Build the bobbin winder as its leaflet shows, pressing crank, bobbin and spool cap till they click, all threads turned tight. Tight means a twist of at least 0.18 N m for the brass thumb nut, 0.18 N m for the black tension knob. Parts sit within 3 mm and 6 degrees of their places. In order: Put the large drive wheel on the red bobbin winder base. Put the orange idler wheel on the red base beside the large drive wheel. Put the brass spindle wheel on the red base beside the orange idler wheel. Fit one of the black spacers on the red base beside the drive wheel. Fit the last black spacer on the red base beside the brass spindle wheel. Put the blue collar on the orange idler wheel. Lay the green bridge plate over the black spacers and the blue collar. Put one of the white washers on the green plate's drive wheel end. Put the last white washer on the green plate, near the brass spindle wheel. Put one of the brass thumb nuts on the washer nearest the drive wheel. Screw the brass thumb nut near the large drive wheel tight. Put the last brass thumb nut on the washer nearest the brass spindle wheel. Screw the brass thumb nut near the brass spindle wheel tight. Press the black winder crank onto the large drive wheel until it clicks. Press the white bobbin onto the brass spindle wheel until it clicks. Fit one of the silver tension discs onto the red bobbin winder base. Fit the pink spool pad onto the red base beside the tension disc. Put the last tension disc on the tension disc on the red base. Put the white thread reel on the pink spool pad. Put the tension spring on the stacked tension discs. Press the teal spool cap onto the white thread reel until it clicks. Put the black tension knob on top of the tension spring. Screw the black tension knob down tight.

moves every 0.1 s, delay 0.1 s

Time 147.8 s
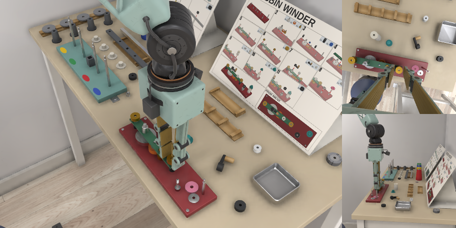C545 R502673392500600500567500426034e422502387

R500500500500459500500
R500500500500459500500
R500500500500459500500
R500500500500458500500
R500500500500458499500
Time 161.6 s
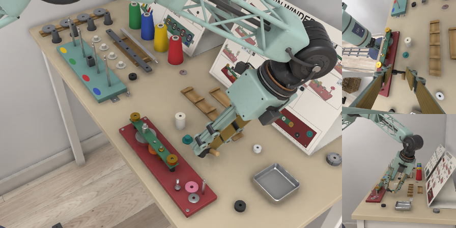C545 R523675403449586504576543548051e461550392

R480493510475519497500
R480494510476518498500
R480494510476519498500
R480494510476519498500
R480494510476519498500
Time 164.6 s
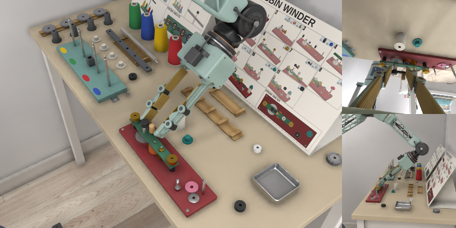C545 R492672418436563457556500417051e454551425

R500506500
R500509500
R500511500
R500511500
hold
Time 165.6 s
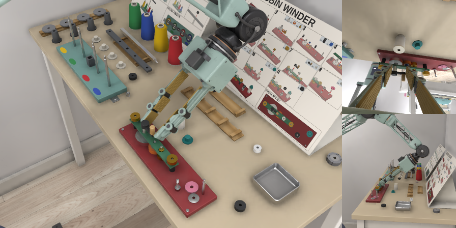C545 R492674418434562456555500417052e456554425

R499495501
R500493500
R500493501
R499495501
R499497501
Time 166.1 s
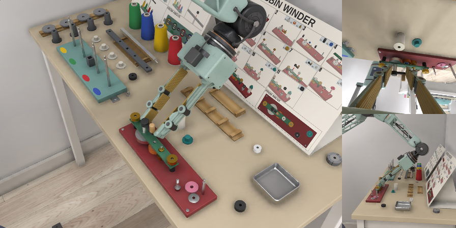C545 R492672418436563457556500417052e454551425

R499498501
hold
hold
R500503501
R500507501
R500508501
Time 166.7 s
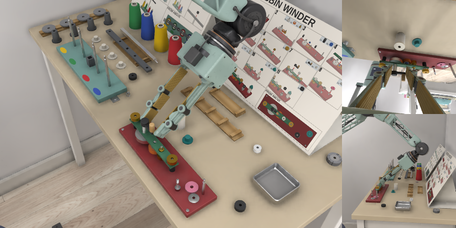C545 R492672418436563457556499417052e454551425

R499504500500500501513
hold
hold
hold
hold
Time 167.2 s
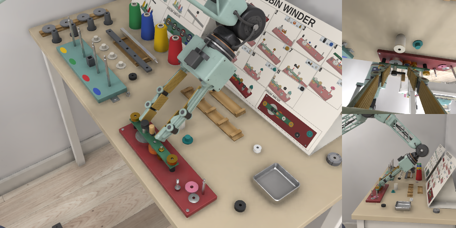C545 R492674418435563456556500417065e455553425

hold
R500497500
R501483500
R505470500501500499500
R519476498506497495500
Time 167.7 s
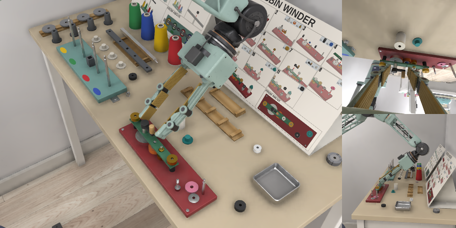C545 R492670418435563457556500417065e454551425

R533493495510493491500
R543506494513491489500
R546512494514490488468
R548513493514489486500
R548513493514489485500
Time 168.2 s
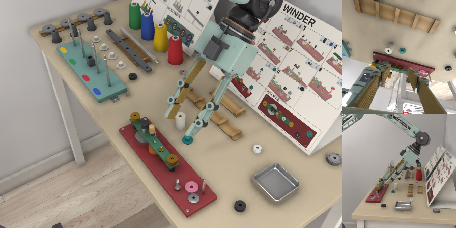C545 R512668415452580464567506426065e452544419

R549513494515489485500
R549514494515490485500
R549513494515490485500
R548513494515489484500
R549513493515489484500
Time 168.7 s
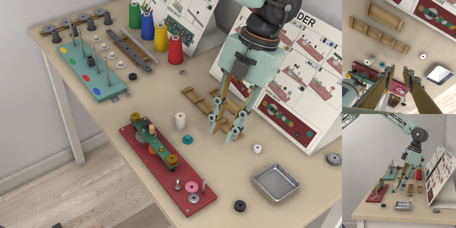C545 R537675412477595480581507441033e453542409

R547512494515490485500
R541511495513492486500
R531509495511494489500
R517504498507496492500
hold
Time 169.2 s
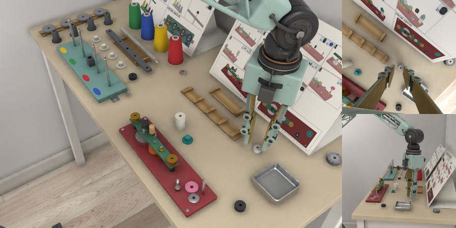C545 R558680409497600499589502455033e455542398

hold
R500501500
hold
hold
R500501501
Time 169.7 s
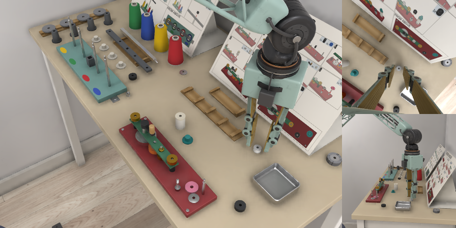C545 R558680409500600500590500455033e454540397

hold
hold
hold
R500510500
R499517500
R500515500
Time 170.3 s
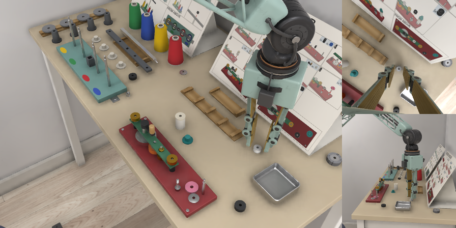C545 R558681409500600500590500455033e455541397

R500505500
hold
R500500500500500500478
hold
hold
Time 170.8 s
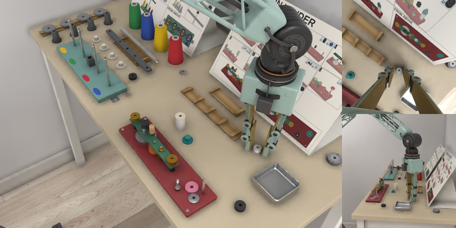C545 R558686409500600500590500455033e456543397

hold
hold
hold
R498498499
R490488498500498500500
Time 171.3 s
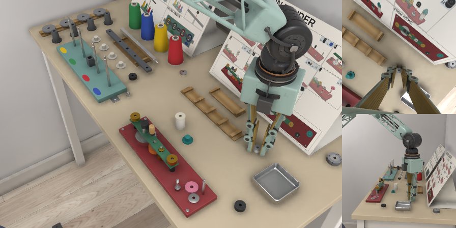C545 R558686409500600500590500455019e456543397

R479477497500495500500
R465476496500491500500
R454483495500489501500
R449487494500488502500
R449486494499488503500
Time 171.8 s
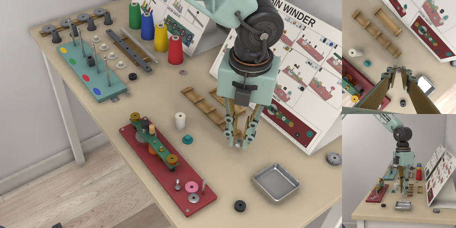C545 R542677407503600500595498468019e445527396

R449486494499488503500
R450487494499489503500
R449487493500488503500
R449487493500488503500
R450487493500488503500
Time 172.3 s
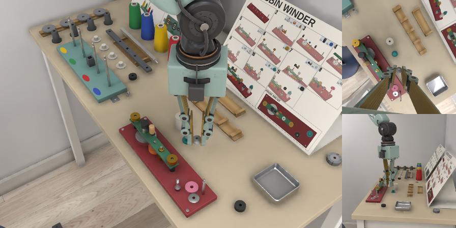C545 R514669404503600500600497491019e427507394

R453489494499489503500
R463500496499492503500
R477511498500495503500
R491513499500497503500
R498505499
